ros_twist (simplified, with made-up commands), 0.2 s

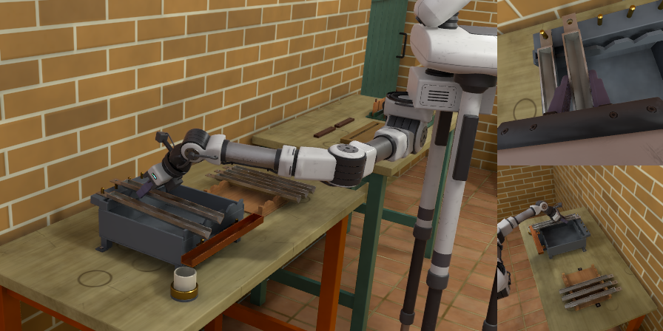R 918 270 160, 63 -30 -71, -42 -91 1, 28. Base. Camera 492 1777 792, 10 -94 -33, -99 -13 6

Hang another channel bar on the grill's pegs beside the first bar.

twist: {linear: {x: 0.003, y: 0.004, z: -0.055}, angular: {x: 0.00, y: 0.00, z: 0.00}}
gripper: {position: 0.018}
cmd_vel: {linear: {x: 0.000, y: 0.000}, angular: {z: 0.00}}
